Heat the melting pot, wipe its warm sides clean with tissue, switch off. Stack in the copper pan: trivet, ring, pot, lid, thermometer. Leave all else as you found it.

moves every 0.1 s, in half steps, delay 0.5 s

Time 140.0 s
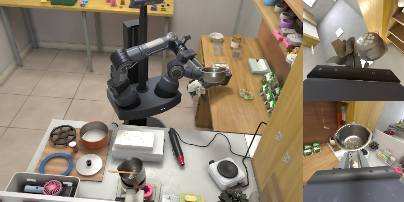C540 R569695545565535432436477427033e468681541 L570714539495430429573448545002e631765631

L496502501500502497500
hold
hold
hold
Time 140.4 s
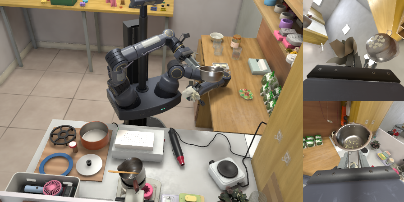C540 R566693546566542438445472422033e462680540 L563722537484432428568440541002e631769631

hold
hold
hold
hold
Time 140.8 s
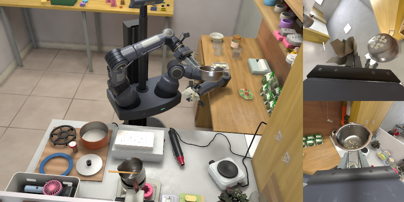C540 R566693546566542438445472421033e462680540 L563723537482433428568439540002e631769631

hold
hold
R493496500500496503500 L499500506500502497500
R487494502500492507500 L502504509498504491500
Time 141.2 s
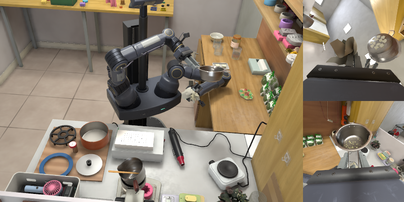C540 R566693546566542438445472421033e462680540 L563723537482433428568439540002e631769631

R481490504502488513500 L505506514498508484500
R475486504503484518500 L509510516496512478500
R471482504504478519500 L512512516495514474500
R471482504509476518500 L512512516494516472500
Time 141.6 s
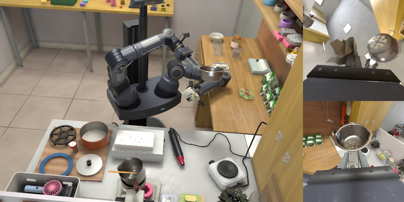C540 R566693546567543439446472421033e462680540 L563723537481433428568439540002e631769631

R474484502509478516500 L511508514494516475500
R478486501508480511500 L508506511493516478500
R484490502508486507500e500514480 L504502509494512482500e499458506
R488492501506490505500 L502500506496508488500e500476503
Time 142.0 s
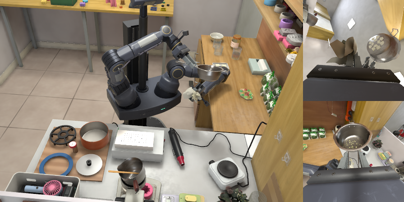C540 R562691547567552447458468415033e458681539 L565725540468434432562431537002e631765641

hold
L497498502499502498500
hold
hold
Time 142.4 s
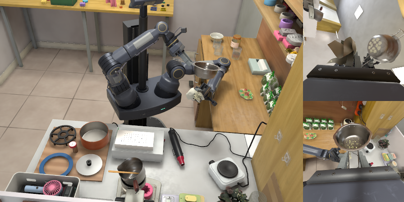C540 R557688547569562462476471407033e454684536 L568727542449439439553422534002e631752648

hold
hold
hold
hold
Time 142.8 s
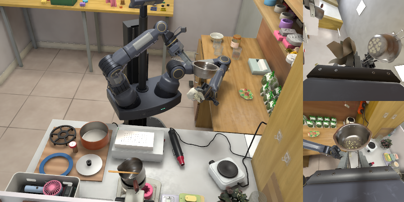C540 R556687547568565466480472406033e455685534 L568727543445440441551421533002e630749648

hold
R493496500503496500500 L501498502499504496500
R488494501507490502500 L502498503497508492500
R483490500511484504500 L504498505492512486500
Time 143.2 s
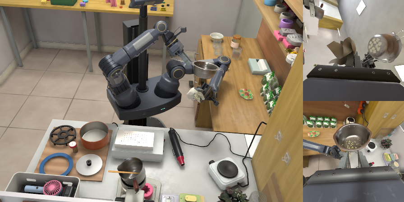C540 R556687547568565466479472406033e455685534 L568727543445440441551421534002e630749648

R480486500515478506500 L506498505490518480500
R477486500518474507500 L505496504489522478500
R477488500519474506500 L501494504487524480500
R479490498521474504500 L497492502485524484500
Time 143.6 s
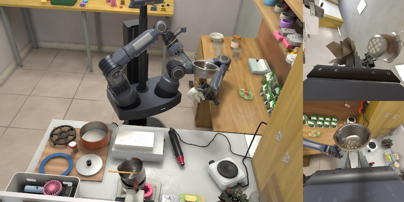C540 R555687547569566468482473405033e455685533 L569727543443441443550420533002e630748648

R482490499521472504500 L494490499484526485500
R484492499520472503500 L491488494483526488500
R486494501518476501500 L488488494483522490500
R487496500513482500500 L488490494486516495500
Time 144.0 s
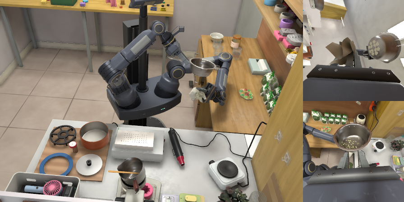C540 R551685547569572492502487401033e455691527 L570727544426447459543416533002e631739642

R490496500507488500500 L489492496490512497500
R494498502504494499500
hold
hold
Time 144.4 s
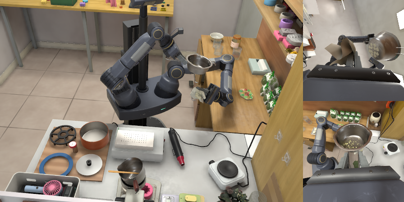C540 R548683546566574514520500402033e457696522 L569725543416450478541416535002e631737633

hold
hold
hold
hold
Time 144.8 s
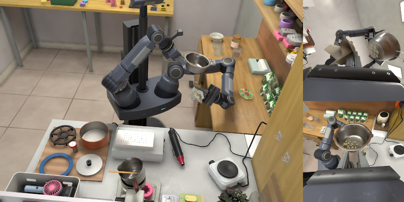C540 R547683546564573524528506404033e459699520 L568724542414451487542417537002e631738626

hold
hold
hold
hold
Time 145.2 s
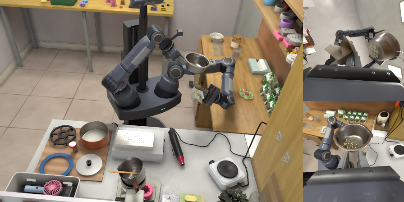C540 R547683546565573523528506404033e459699520 L568724542414451486542417537002e631738626

hold
hold
hold
hold
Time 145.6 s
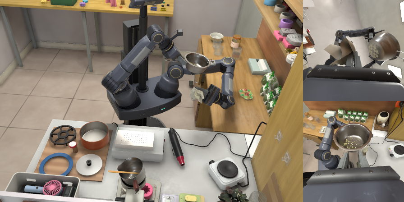C540 R547683546565573523528506404033e459699520 L568724542414451486542417537002e631738626

hold
hold
hold
hold
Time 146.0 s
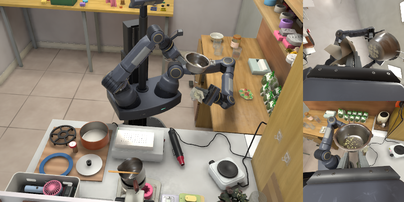C540 R547683546565573523528506404033e459699520 L568724542414451486542417537002e631738626

hold
hold
hold
hold
